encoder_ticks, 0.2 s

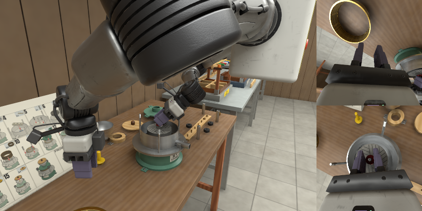R joints 59 3 -109 114 5 -84 -90, 337 141 171, 64 39 -67, 53 -85 0, 23. L joints 93 95 -123 116 76 -64 56, 306 521 189, -1 0 -100, 53 -85 0, 30. Torso joints 435. Base. Camera -71 789 505, 50 -79 -34, -84 -54 1
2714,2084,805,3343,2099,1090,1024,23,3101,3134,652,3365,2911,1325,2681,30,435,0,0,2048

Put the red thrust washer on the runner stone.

2714,2084,805,3342,2099,1091,1024,36,3102,3134,653,3365,2911,1324,2681,30,435,0,0,2048
